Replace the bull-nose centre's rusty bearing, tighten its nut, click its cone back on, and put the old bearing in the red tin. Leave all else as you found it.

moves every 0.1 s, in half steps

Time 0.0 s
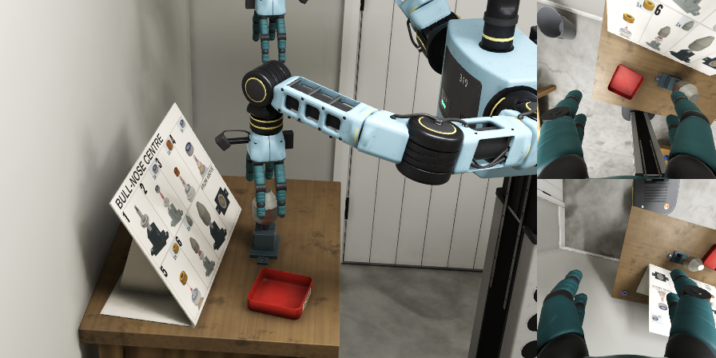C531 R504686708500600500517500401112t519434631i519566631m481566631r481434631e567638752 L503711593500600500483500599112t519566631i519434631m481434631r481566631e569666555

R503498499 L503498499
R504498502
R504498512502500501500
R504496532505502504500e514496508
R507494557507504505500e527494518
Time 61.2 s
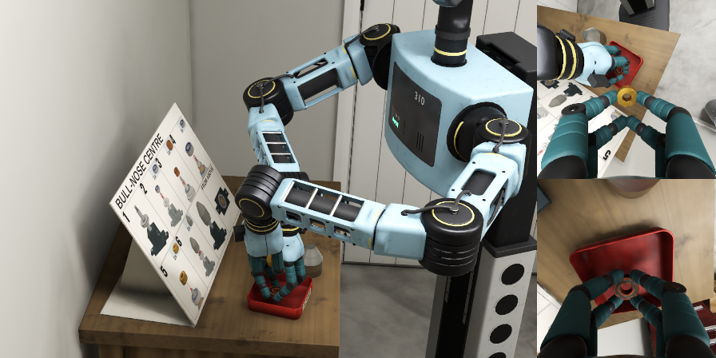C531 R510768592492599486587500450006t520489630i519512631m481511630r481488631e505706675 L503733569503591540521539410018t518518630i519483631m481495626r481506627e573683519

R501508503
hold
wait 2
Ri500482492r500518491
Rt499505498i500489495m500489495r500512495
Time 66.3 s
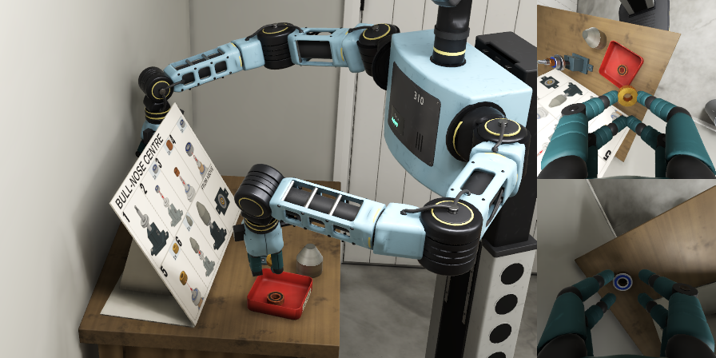C531 R440764701502600499587498450031t519476631i519524631m481523631r481477631e511695728 L503733569503591540521539410018t518519631i519484630m481495626r481506627e573683519

hold
hold
hold
hold
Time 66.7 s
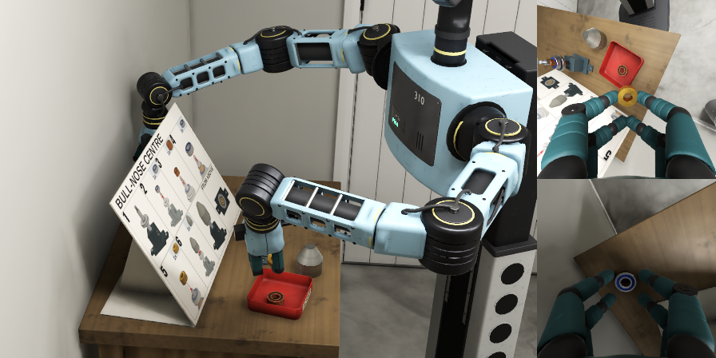C531 R439766701500600500587500450031t519476631i519524631m481523631r481477631e510695727 L503732569503591540521539410018t518519631i519484630m481495626r481506627e573683519

hold
hold
R503498497
hold
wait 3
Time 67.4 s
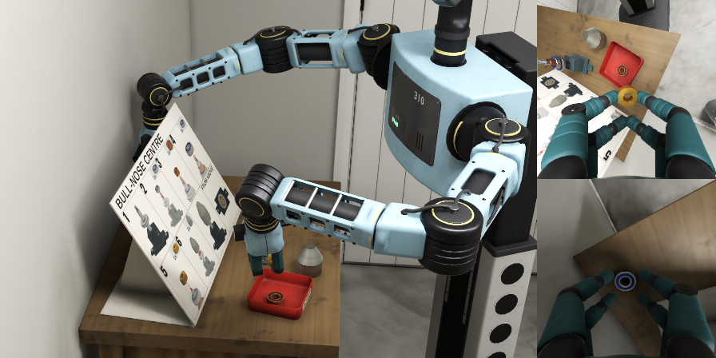C531 R439766700500600500587500450031t519476631i519524631m481523631r481477631e510695727 L503733569503591540521539410018t518519631i519484630m481495626r481506627e573683519

R499512497
R497524497
R496528498
R498522499
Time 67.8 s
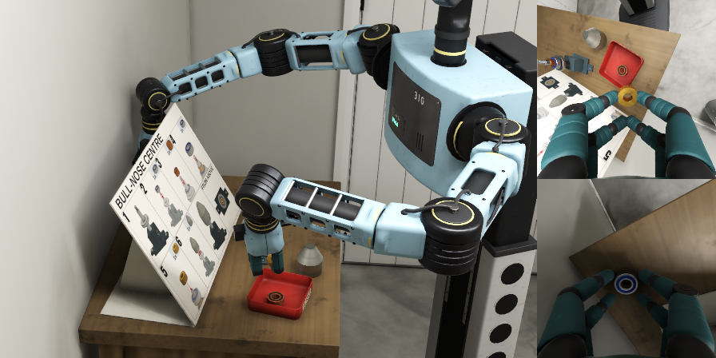C531 R439770700500600500587500450031t519476631i519524631m481523631r481477631e509697725 L503733569503591540521539410018t518519631i519484630m481495626r481506627e573683519

R501516498
R503514499
hold
hold
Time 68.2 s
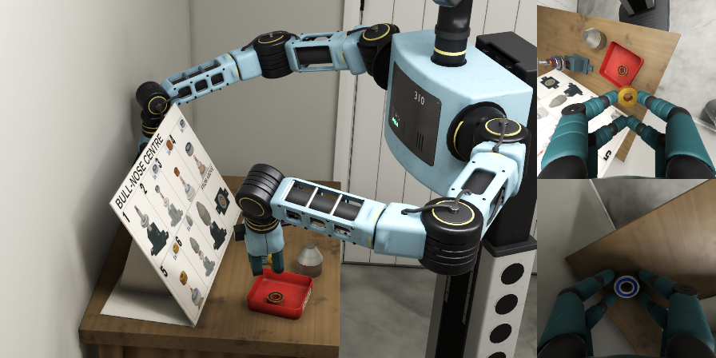C531 R439772700500600500587500450031t519476631i519524631m481523631r481477631e509698724 L503732569503591540521539410018t518519631i519484630m481495626r481506627e573683519

Lt501483493i500524489r500489494
hold
Rr500499500
hold
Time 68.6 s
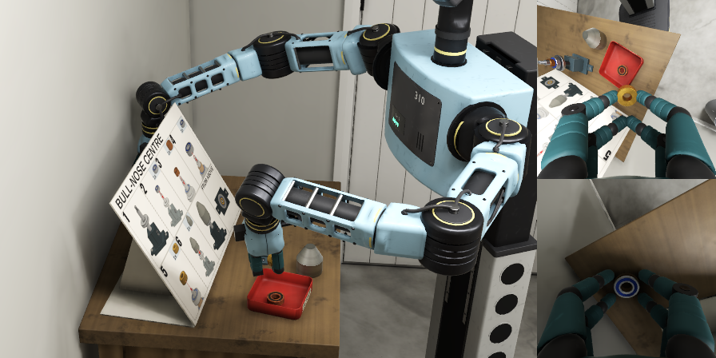C531 R439772700500600500587500450031t519476631i519524631m481523631r481477631e509698724 L503733569503591540521539410018t519518631i519483631m481495626r481506627e573683519

Rt500506500i500495500m500495500r500505500 Li500526488m500512494r500488494
Rt500512500i500489500m500489500r500511500
Ri500489500m500489500r500511500
Rt500503499i500495499m500496499r500504499
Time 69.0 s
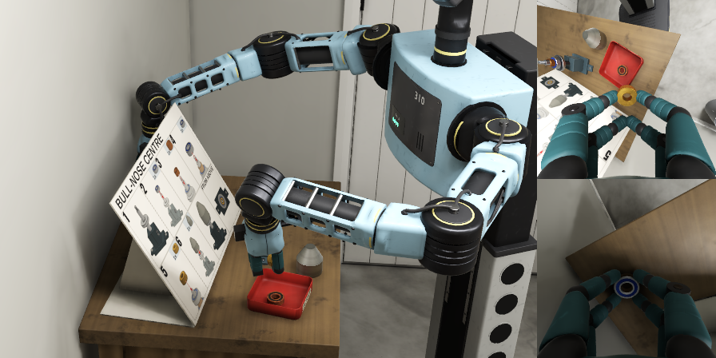C531 R439771700500600500587500450014t519486631i519516631m481515631r481485631e509698724 L503733569503591540521539410018t519518631i519483631m481495626r481506627e573683519

Rt500506497i500489496m500489496r500511496
Rt500511495i500482492m500483492r500517492
Rm500483492r500518492
Rm500485493
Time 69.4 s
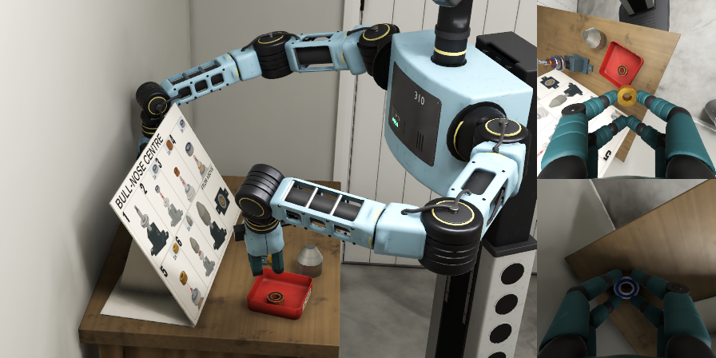C531 R439772700500600500587500450010t519487630i519514630m481512629r481487630e509698724 L503733569503591540521539410018t519518631i519483631m481495626r481506627e573683519

R506496502i500484493m500486494
R516468504
R530436510
R563422519
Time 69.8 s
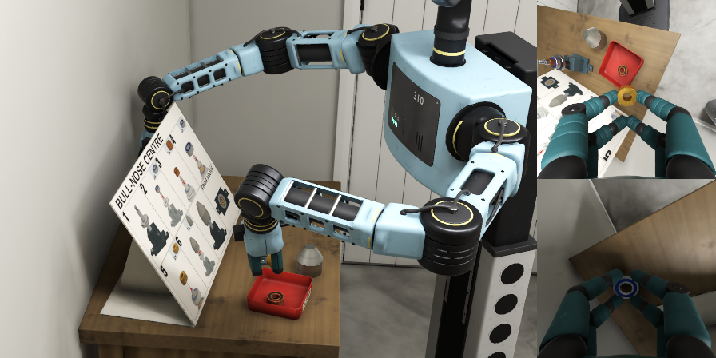C531 R441767701500600500587500450010t519487630i519514630m481511629r481488630e511696727 L503733569503591540521539410018t519518631i519483631m481495626r481506627e573683519

R597426527
R623434522
R634438511
R636438495 Lt499484494i501525488
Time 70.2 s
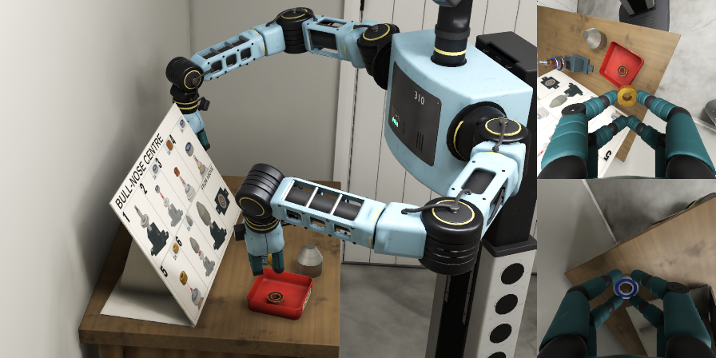C531 R459756704498600500587501450010t519487630i519514630m481511629r481488629e522690742 L503732569503591540521539410018t519518631i519483631m481495626r481506627e573683519

R634436479
R631436465 Li501525488
R626436450 Li501525488
R615440430 Li501525488
